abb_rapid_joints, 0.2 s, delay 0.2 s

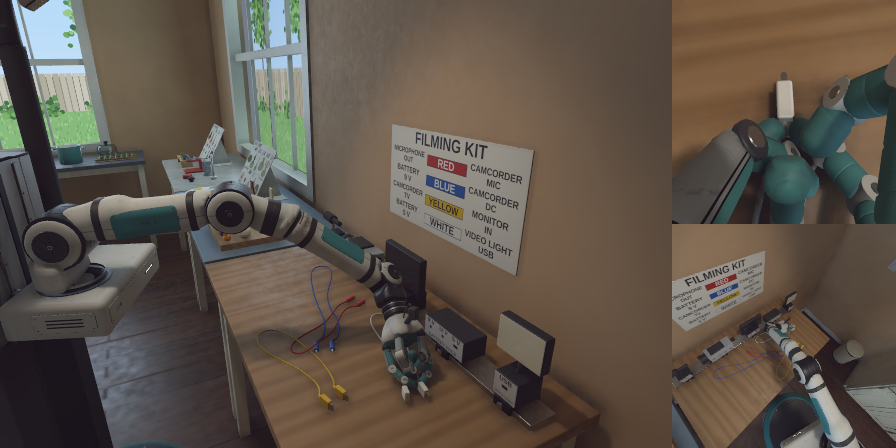R joints -4 77 50 116 -64 82, 803 -150 17, 17 -80 -58, -67 33 -66, 19, tips 0 20 113, 26 -8 108, 8 7 143, 14 -17 85, -6 -4 141. Torso joints 643. Base. Camera 584 -864 649, 6 94 -34, 100 -7 -2
MoveAbsJ [-4.1,76.7,49.9,116.0,-64.3,82.3], vmax, fine, tool0;
g_MoveTo 19.0;
Set_thumb [0.0,20.2,113.5];
Set_index [26.1,-8.2,108.1];
Set_middle [8.1,6.6,142.9];
Set_ring [13.8,-16.9,85.4];
Set_little [-5.6,-4.3,141.3];
Set_torso [643.2];
Set_base [0.0,0.0,0.0];

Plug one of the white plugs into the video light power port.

MoveAbsJ [-4.1,76.4,50.1,116.0,-64.4,82.2], vmax, fine, tool0;
g_MoveTo 21.3;
Set_thumb [0.0,28.0,100.4];
Set_index [26.2,-8.2,108.0];
Set_middle [-4.2,-3.7,132.5];
Set_ring [12.6,-17.2,93.0];
Set_little [8.1,3.0,130.1];
Set_base [0.0,-0.1,0.0];
